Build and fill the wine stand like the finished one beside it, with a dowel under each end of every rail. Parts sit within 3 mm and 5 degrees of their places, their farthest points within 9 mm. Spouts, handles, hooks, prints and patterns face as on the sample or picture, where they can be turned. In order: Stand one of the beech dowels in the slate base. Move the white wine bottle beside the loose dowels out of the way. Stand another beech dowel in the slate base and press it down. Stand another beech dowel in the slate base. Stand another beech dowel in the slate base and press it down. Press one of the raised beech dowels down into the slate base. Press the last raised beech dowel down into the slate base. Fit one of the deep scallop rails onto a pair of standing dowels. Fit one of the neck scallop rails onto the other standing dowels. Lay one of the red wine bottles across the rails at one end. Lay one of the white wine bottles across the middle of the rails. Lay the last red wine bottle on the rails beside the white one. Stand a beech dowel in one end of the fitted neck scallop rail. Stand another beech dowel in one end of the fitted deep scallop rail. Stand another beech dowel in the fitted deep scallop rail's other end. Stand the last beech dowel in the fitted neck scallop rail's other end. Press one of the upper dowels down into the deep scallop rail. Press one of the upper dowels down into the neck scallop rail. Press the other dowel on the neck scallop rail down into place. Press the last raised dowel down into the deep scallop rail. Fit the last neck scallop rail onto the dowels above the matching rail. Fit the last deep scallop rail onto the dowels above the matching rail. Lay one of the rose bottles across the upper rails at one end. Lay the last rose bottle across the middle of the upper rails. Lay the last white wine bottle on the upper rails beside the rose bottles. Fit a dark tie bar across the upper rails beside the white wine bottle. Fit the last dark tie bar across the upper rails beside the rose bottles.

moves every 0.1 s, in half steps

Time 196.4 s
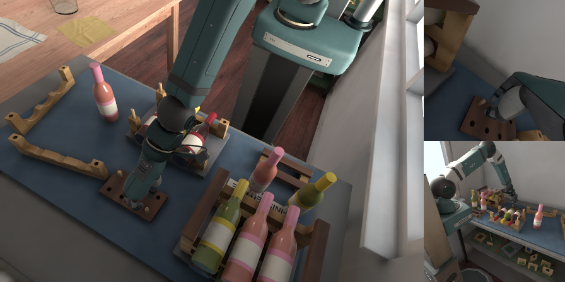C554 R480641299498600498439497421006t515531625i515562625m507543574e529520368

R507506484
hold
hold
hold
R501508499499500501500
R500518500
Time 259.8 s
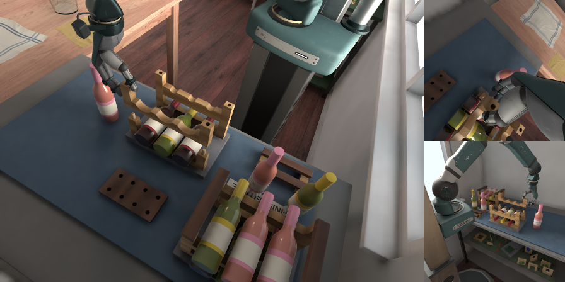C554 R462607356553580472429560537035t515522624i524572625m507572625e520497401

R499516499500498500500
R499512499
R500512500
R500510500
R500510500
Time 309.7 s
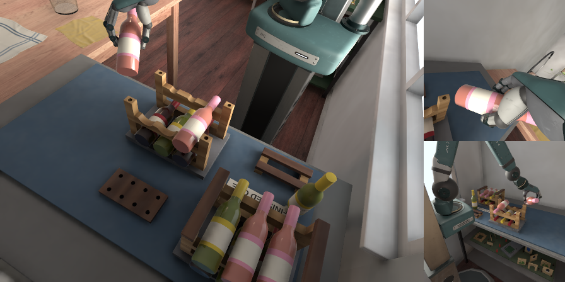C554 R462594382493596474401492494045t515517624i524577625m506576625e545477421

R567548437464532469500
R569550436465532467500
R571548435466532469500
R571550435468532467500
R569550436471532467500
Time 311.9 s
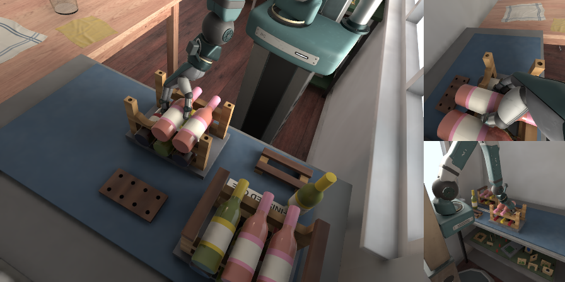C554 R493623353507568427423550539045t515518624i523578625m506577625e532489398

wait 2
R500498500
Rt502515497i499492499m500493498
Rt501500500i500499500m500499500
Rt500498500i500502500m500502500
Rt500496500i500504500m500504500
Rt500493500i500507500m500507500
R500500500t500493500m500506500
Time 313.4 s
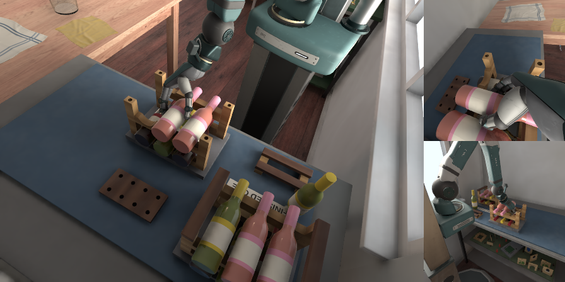C554 R493623354506568427423550539057t516512624i523583625m506584625e532490398

Rt499493500
hold
Rt499493500
Rt499492500
hold
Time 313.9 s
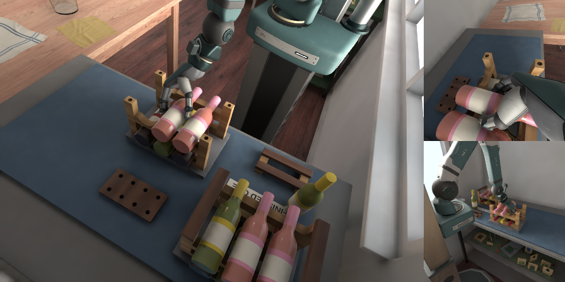C554 R493622354506568427423550539057t516512624i523583625m506584625e532489398

hold
Rt498492500
Rt497492500
Rt497491500
R500500503t496492500
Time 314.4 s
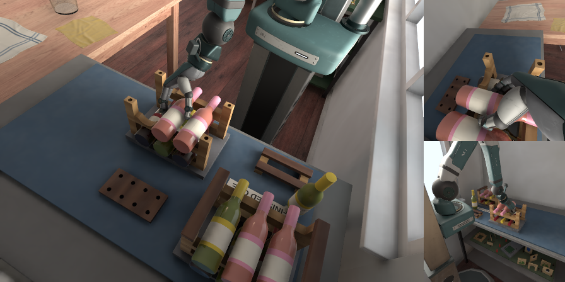C554 R493622353506568427423550539058t517511625i523583625m506584625e532489398

R500494511500502500500
R501482523500504500500t496492499
R497462535503504500500
R495444534507500501500t500502500i501495500m500495500
R504432504516480501500t502511500
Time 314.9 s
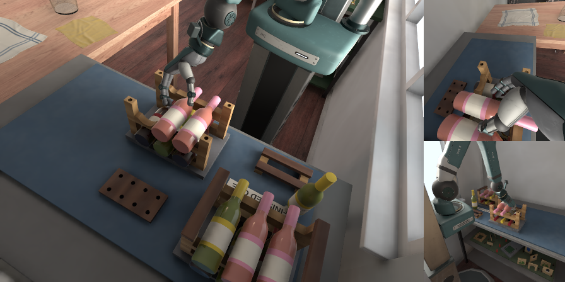C554 R493614359506570429423549541062t513505624i524581625m506582625e538484405

R522432465523458502500t502507501i501500500m500499500
R542446435526444502500t502506500i500498500m500498499
R558466423526438502500t501504500m501498500
R569480417523436502500t500504500
R577488415521436504500t500504500i499497500m500498500
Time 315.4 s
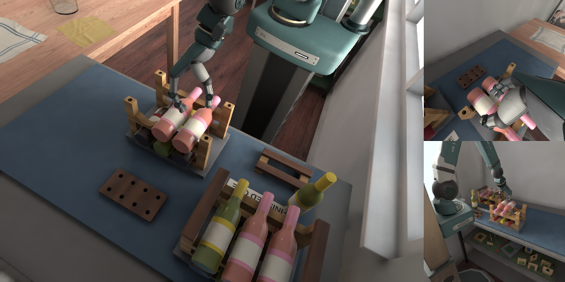C554 R506604344534583456409541508049t515514625i524578625m507578625e550478408

R582492412520436502500t500510499i499495499m500495499
R583494411520434502500t500501500i500501500m499500500
R585496410519434504500i500502500m500501500
R586496411519434504500
R588496409517436502500i500501500
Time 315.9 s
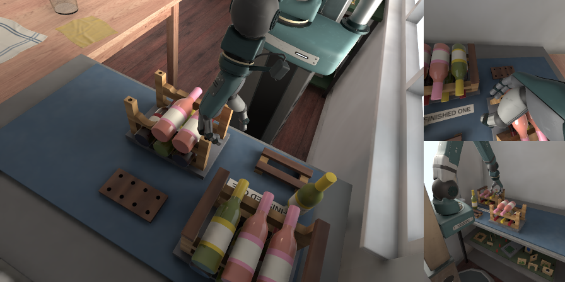C554 R526602324546589495417541463047t515516624i523578625m506578625e553481398

R590496409516436504500
R590496409516434504500t500499500
R592496411516434504500
R593498409516436504500
R595498411516436504500
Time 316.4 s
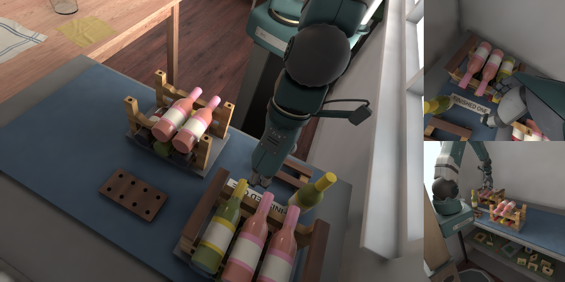C554 R548601304535588532447547429048t515515624i523578625m506578625e558489382

R593498412514438502500
R591498415514438502500
R589498416514440502500
R588498421513444501500
R578498428510450501500
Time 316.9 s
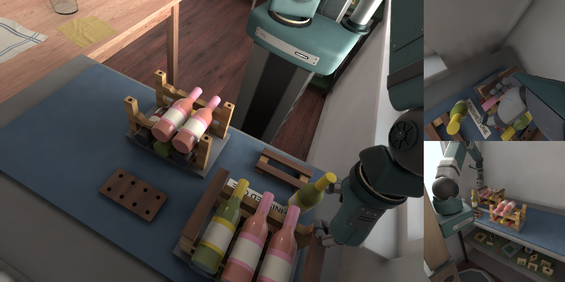C554 R569600283509582556488557418048t515515624i523578625m506578625e567506363

R565496440508458500500
R545496458506470500500
R530498474503480500500
R515500487
R504500496500498500500
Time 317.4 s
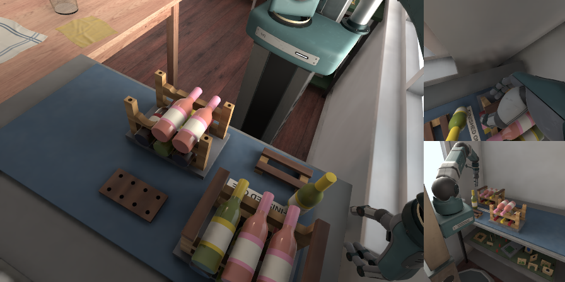C554 R578599275497580560504560420048t515515624i523578625m506578625e573521354

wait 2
R500498500500500500500
R500500503
R500500514500494500500
R501500531500486500500
R503498552500476500500
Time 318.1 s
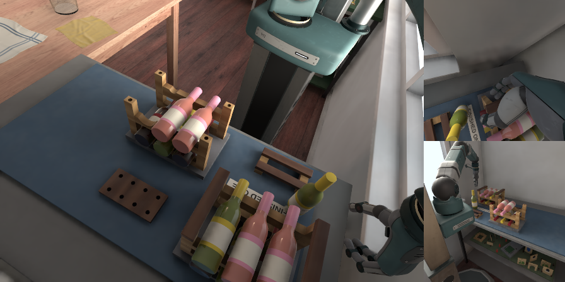C554 R578599278494580560508560420048t515515624i523578625m506578625e573517356

R507500572500468500500
R507500589500460500500
R507502597500456500500
R507510586500462500500
R503522564501472501500
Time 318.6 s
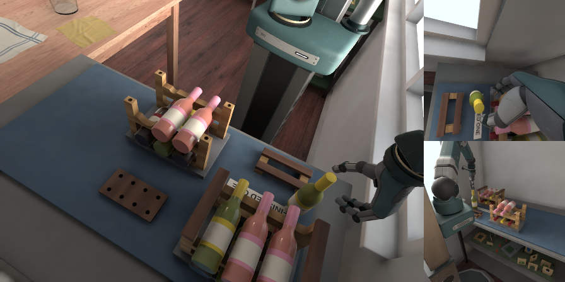C554 R579600299475580554533559427048t515515624i523578625m506578625e575499369

R502538532503484500500
R502550510
R500548500
R500536500
R499518501
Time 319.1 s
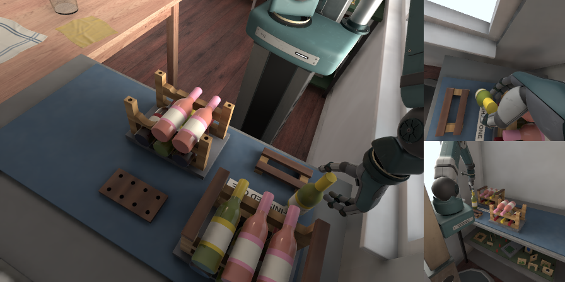C554 R579610303471580553538560430048t515515624i523578625m506578625e575501367

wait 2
R500500500
Rt500505500i500495500m500495500
hold
Rt500505500i500495500
Rt500499500i500495500m500496500
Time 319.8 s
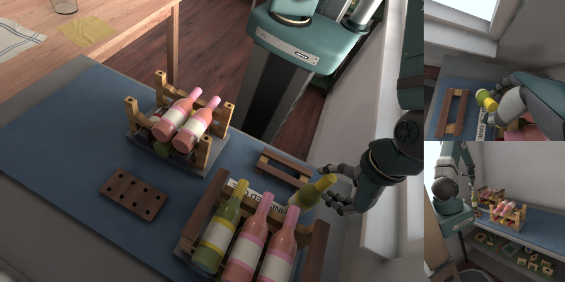C554 R579611303471580553538560430040t515519625i523574625m506573625e575502367

Ri500495500m500496500
Ri500495500m500496500
Ri500495500m500496500
Ri500495500m500496500
Ri500495500m500496500
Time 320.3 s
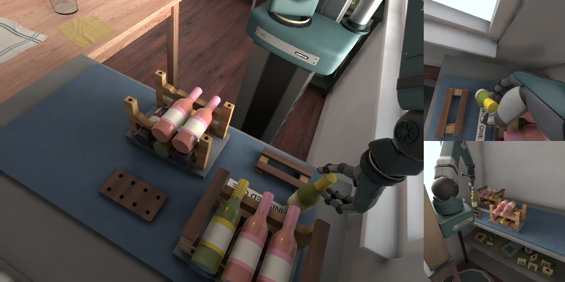C554 R579611303471580553538560430035t515516625i524566625m506568625e575502367

Ri500495500m500496500
Ri500495500m500496500
R500500500t500503500i500499500m500501500
Rt501512499i500497499m500498499
Rt501520496i499494497m500494497
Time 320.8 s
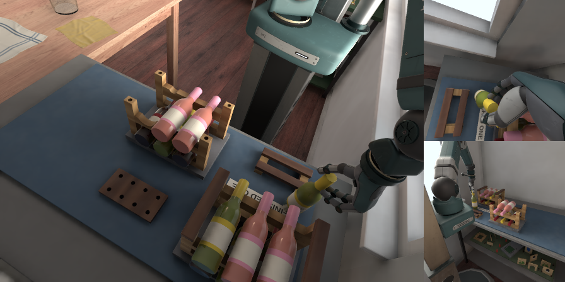C554 R579611303471580553538560430031t515518625i524563626m506565625e575502367

Rt502524494i498490496m500491496
Rt501520496m499489496
Rt501518496i498488496m499487495
Rt501516497
hold
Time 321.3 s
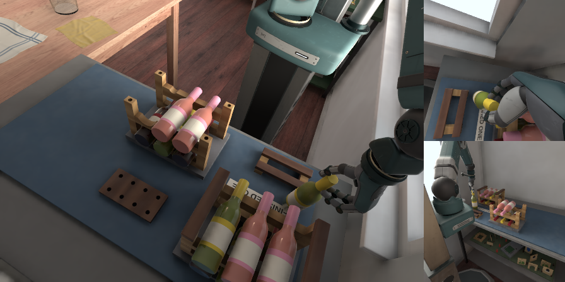C554 R579611303471580552538559429026t515523623i524562625m506565625e575501367

R500502500
R505502491
R511500480503498500500
R519500465503496500500
R524498457500496500500
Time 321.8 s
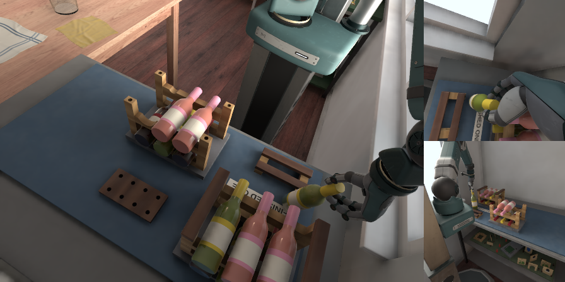C554 R582611298470580552539560430020t516525623i524561625m505561624e576504365

R521486463t500512497i498491497m500495498
R511472477497500500500t499507498i499493498m501497499
R490460499489512498500t499509498i499491498m501496499
R468460519480526498500t499512497i499490497m500495498
R443470540472540495500t500514496i498489496m500494497
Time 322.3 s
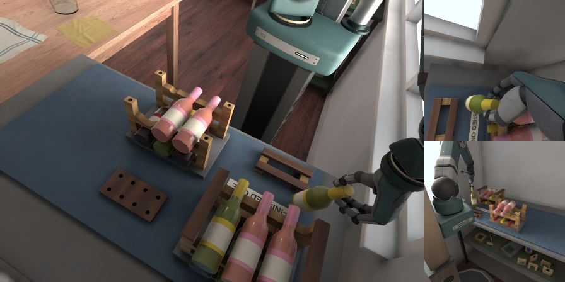C554 R580604296477585547532552421019t514526623i524560625m506560624e576501367

R424484552467548494500
R414496559464552494500t502517496i497487496m500491497
R413500561466552493500
R421502555469546493500
R432504546473538494500
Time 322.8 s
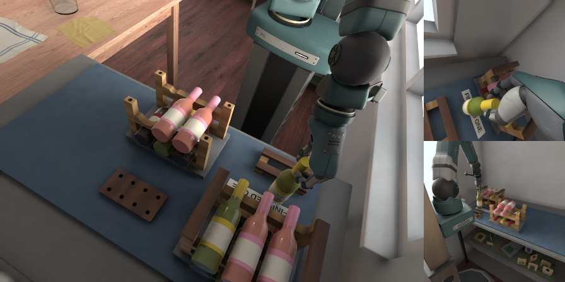C554 R561605309499597524495524403018t514527624i524559626m506560624e567485386

R453510530481526496500
R471514517489516498500
R486518506
R496516502497502500500
R499510501
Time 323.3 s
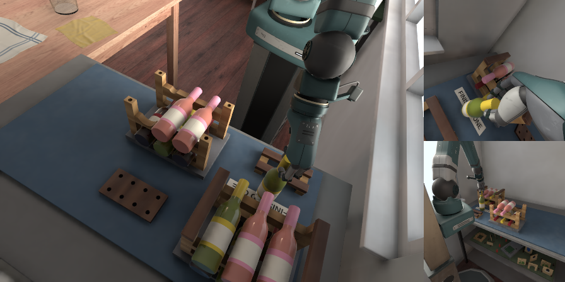C554 R556609312503599516485516403017t514527624i524559625m506559624e564484388

hold
hold
hold
R499496499501502499500
R496496499500506497500t503516496i498487495
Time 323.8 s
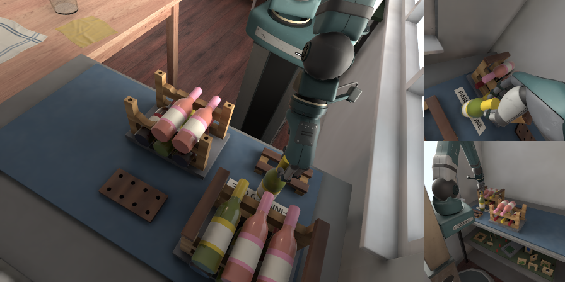C554 R556609312503599516484517403017t514527624i524559625m506559624e564485388

R496496499500508497500
R494496500501508496500
R494496500501508496500
R493498499501508496500
R493498499501508496500
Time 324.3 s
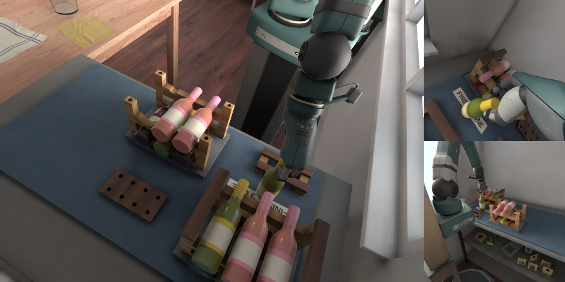C554 R555609312507598517477518404017t514527624i525559625m506559624e564485388

R493496499500508497500
R494496500500506497500
R496496499500506497500
R497498500501504499500
Rt504516496i496487495
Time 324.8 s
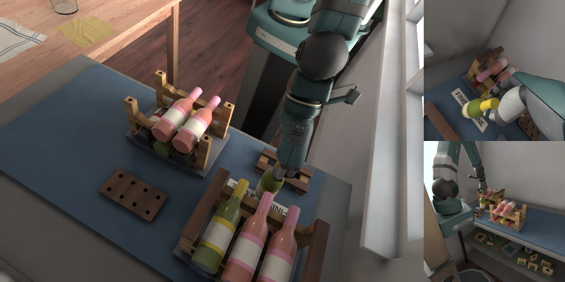C554 R554609312510598517473519406017t515527624i525559625m506559624e563485387

hold
hold
R503498500t501509498i499493497m500496498
Rt499500500i501500500m500501500
Rt499498500i501502500m500503500
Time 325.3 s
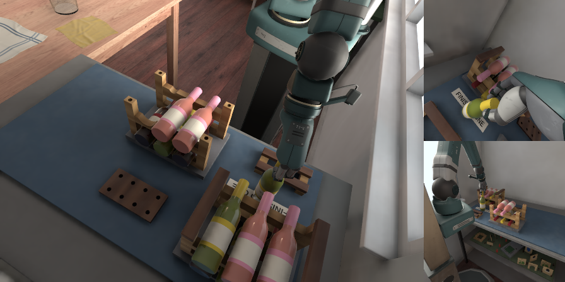C554 R554609312510598517473519406019t516526624i524560626m506559624e563485387

R500498500t499496500i500504500m500505500
Rt499490499i501514499m500514500
Rt499479500i500524499m500524501
Rt500481500i500525500m500524501
Rt500488500i499516500
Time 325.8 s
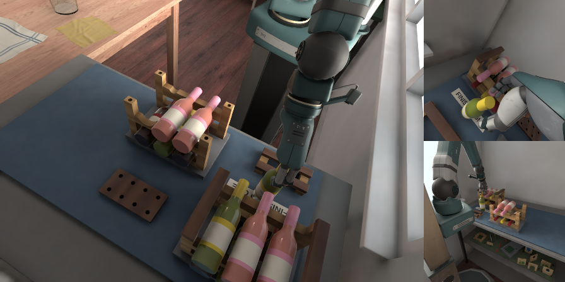C554 R554609312510598517473519406064t515506624i525586625m506585625e563485387

Rm500508500
Rm500503500
hold
hold
hold
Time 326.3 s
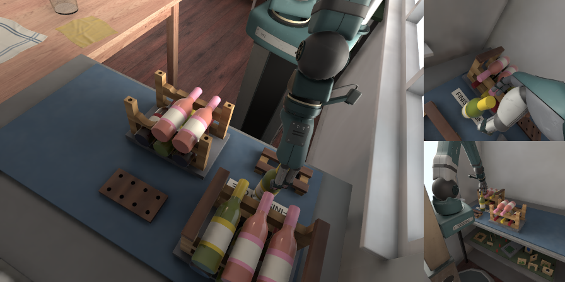C554 R554609312510598517473519406070t515504624i524589625m507589625e563485387

hold
R500500500499496501500
R501500501496490504500
R504502501492482509500
R507502501489474514500
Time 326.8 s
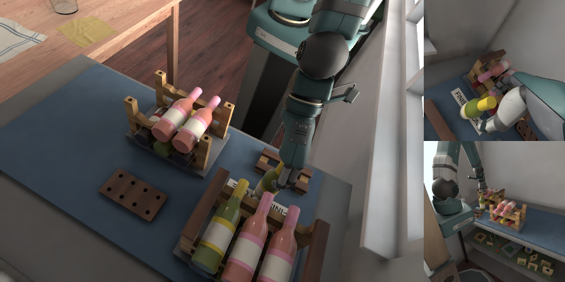C554 R554609312504599514481514403070t515504624i524589625m507589625e563485388

R509504503487466520500
R510504504482458527500
R511506505478454532500
R513506504478454535500
R513506504478456535500
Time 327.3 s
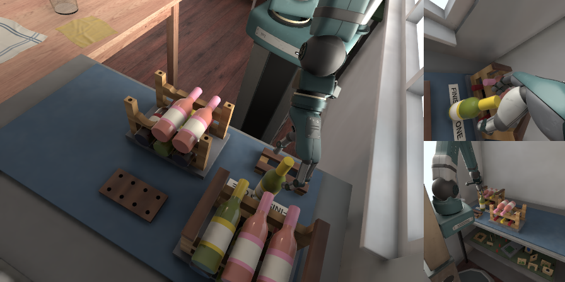C554 R556610312476597494517498401070t515504624i524589625m507589625e565484389

R511508505479456537500
R511508505479458540500
R511510505477460542500
R511510505477462542500
R511512505477464545500
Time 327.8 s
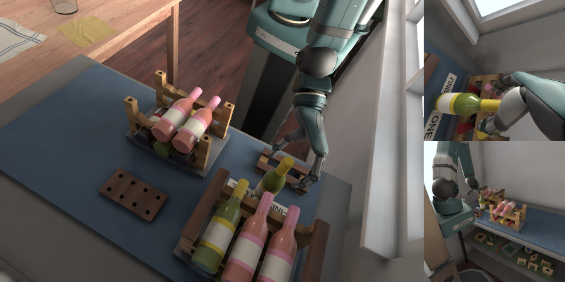C554 R558612312452579463553492416070t515504624i524589625m507589625e567486384

R510522504477466545500
R507538504476470546500
R506554503476476540500
R504570504478482532500
R503576503484488523500
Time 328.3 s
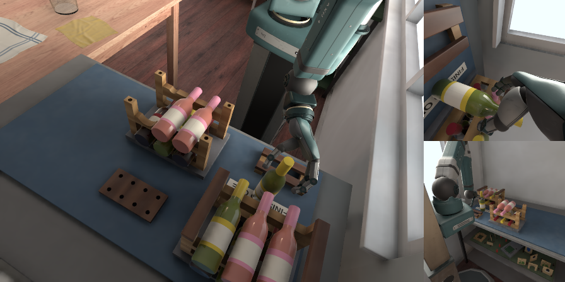C554 R559624312440551438572499430070t515504624i524589625m507589625e568502366

R502574504488492516500
R501560501490496510500
R501544501493498504500
R500526500497498503500
R500512500499500501500
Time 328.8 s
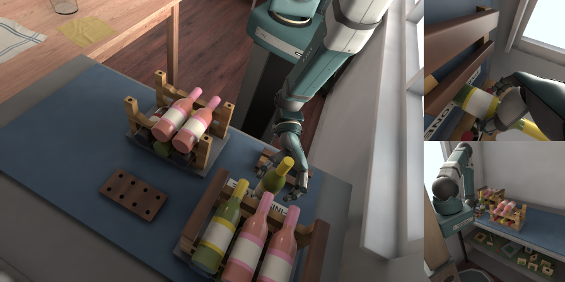C554 R559635312439542433574500433070t515504624i524589625m507589625e568521354

R500502500
hold
hold
R496498504
R490498507500502500500
R492498506
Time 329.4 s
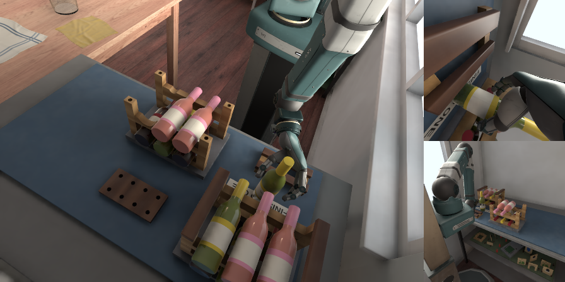C554 R558635313439542433574500432070t515504624i524589625m507589625e567521354

hold
hold
Rt500507500i500494500m500495500
R499500501
Rt500507500m500495500
Rt500506500i500495500m500495500
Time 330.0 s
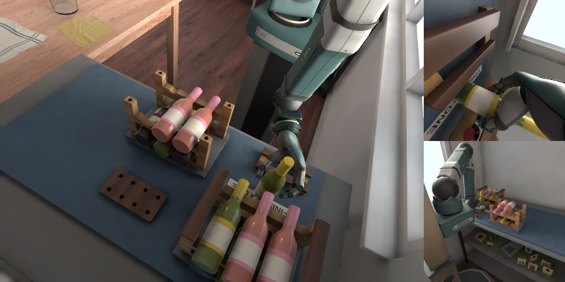C554 R558635313438542434573500432059t515510624i524584625m506585625e567521354

Ri500495500m500495500
Rt500505500i500495500m500495500
Ri500495500m500495500
Rt500499500i500495500m500495500
Ri499500500m500495500
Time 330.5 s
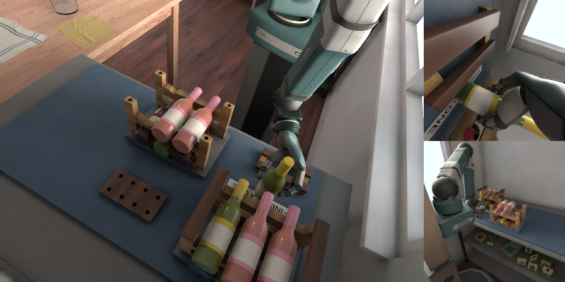C554 R558635313438542434573500432049t515513624i524577625m506577626e567521354

Rt501505500i500498500m500498499
Rt501518498i499494499m500494498
Rt502529495i499487498m500490497
Rt502530493i499486497m499488496
Rt502530493i499484497m499486496
Rm499485496
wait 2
R500486500
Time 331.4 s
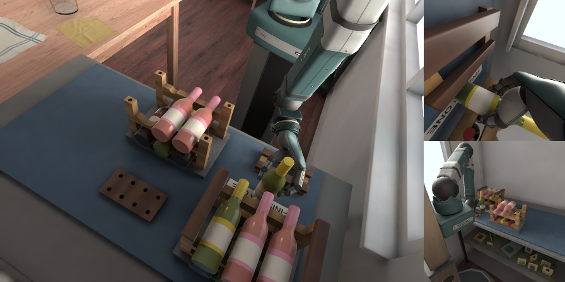C554 R558635313438542434573500432046t515516624i524576625m506576625e567521354

R499468499501502496500
R498446493504506484500
R498426490508512474500
R494408486510520460500
R487396485513526451500
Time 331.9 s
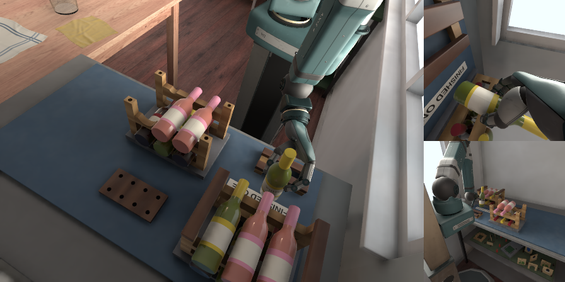C554 R557621311442556441567491426045t516516624i524576625m506576625e567503366

R473402491512534449500
R459416500512538449500
R444436510511542450500
R431452518508546453500
R419470528506550456500
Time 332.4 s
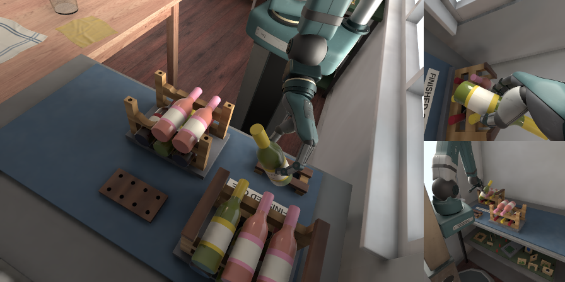C554 R547604313458584466530477407045t515516624i524576625m506576625e564483391

R411482534506552459500
R409488538503552462500
R409488541502554463500
R411488542500554462500
R411488542499556463500
